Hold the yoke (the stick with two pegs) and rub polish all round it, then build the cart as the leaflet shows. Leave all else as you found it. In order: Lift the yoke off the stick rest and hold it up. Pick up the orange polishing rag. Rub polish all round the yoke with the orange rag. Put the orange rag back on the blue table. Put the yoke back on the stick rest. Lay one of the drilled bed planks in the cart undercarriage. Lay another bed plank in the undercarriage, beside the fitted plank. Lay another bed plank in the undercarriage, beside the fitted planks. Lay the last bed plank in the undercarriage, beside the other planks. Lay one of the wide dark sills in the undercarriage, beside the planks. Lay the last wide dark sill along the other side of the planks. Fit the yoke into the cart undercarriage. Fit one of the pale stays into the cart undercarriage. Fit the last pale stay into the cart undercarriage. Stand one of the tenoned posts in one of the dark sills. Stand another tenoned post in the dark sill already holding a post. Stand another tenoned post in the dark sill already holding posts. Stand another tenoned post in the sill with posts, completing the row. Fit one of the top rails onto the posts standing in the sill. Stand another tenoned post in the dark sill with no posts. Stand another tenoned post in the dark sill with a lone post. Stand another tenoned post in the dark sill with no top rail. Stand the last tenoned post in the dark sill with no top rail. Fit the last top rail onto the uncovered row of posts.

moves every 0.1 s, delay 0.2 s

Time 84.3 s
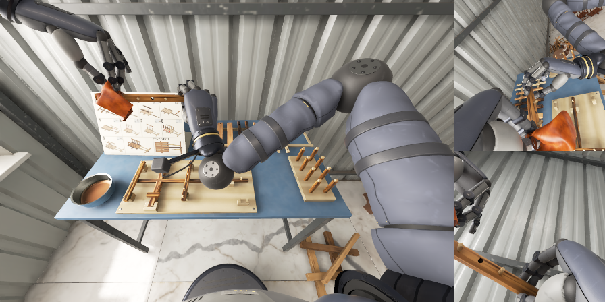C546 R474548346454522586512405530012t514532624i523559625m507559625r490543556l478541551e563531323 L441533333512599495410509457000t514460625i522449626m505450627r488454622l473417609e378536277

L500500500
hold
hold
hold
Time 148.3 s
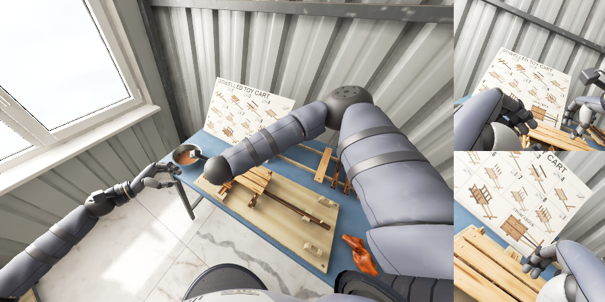C546 R520614342512598519546478586040t515520624i524574625m506574626r490540566l478539559e571541324 L459610326595532504491538408020t515471624i521436626m504436625r488435622l472433610e379602230

R549480511497482500500e575479465
R549482511497482499500e575488456
R549484511497482499500
R549486511497481500500e570513440
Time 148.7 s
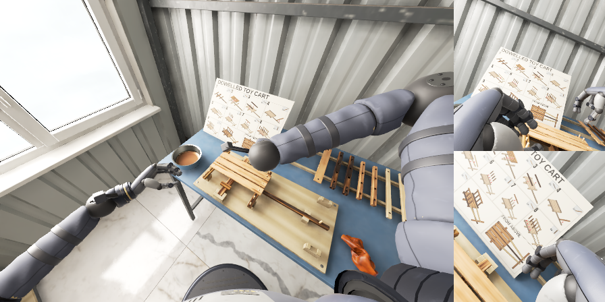C546 R541606347508598517522482596040t515520624i524574625m506574626r490540566l478539559e602532309 L458611326595532504491538408020t515471624i521436626m504436625r488435622l472433610e379602230

R549488511497481500500e562522436
R550490512497482499500e549527438
R549492512497482499500
R549494512497481499500
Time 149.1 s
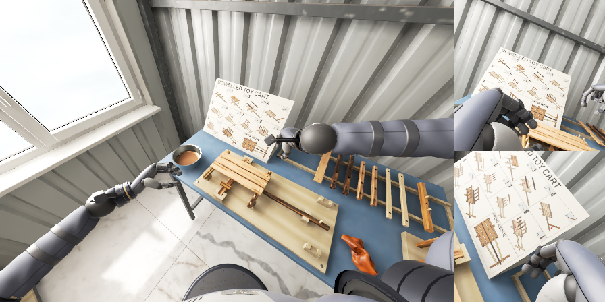C546 R562601352504599513494487599040t515520624i524574625m506574626r490540566l478539559e628541283 L458611326595532504491538408020t515471624i521436626m504436625r488435622l472433610e379602230

R549496512497481499500
R549499512497481500500
R549502512498481500500
R548505512498481499500
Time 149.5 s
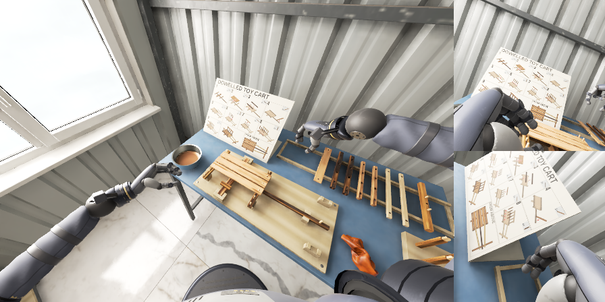C546 R583600357501600509466492594040t515520624i524574625m506574626r490540566l478539559e636549265 L458611326595532504491538408020t515471624i521436626m504436625r488435622l472433610e379602230

R547510512497481499500
R546517511497481499500
R543526510497481499500
R539533509497481499500
